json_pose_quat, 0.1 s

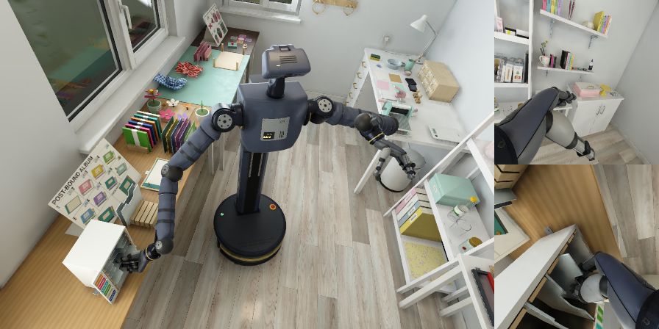R 433 -714 99, 3 -100 2, -1 -2 -100, 0, tips 15 40 124, 23 53 126, 6 53 125, -10 43 56, -22 42 51. L 493 330 550, 78 -23 -58, -41 -89 -20, 96, tips 15 12 123, 21 -106 124, 4 -106 125, -13 -107 122, -28 -104 102. Base. Camera 996 -380 1263, -65 20 -74, 21 97 8
{"right": {"position": [0.433, -0.714, 0.099], "rotation": [0.006, -0.013, 0.701, -0.713], "gripper": 0.000, "thumb": [0.015, 0.040, 0.124], "index": [0.023, 0.053, 0.126], "middle": [0.006, 0.053, 0.125], "ring": [-0.010, 0.043, 0.056], "little": [-0.022, 0.042, 0.051]}, "left": {"position": [0.493, 0.330, 0.550], "rotation": [0.008, 0.857, -0.233, 0.460], "gripper": 0.096, "thumb": [0.015, 0.012, 0.123], "index": [0.021, -0.106, 0.124], "middle": [0.004, -0.106, 0.125], "ring": [-0.013, -0.107, 0.122], "little": [-0.028, -0.104, 0.102]}, "base": [0.000, 0.000, 0.000]}

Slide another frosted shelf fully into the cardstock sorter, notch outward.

{"right": {"position": [0.426, -0.731, 0.099], "rotation": [0.006, -0.014, 0.702, -0.712], "thumb": [0.017, 0.054, 0.119], "index": [0.022, 0.046, 0.123], "middle": [0.006, 0.048, 0.122], "little": [-0.021, 0.041, 0.052]}}
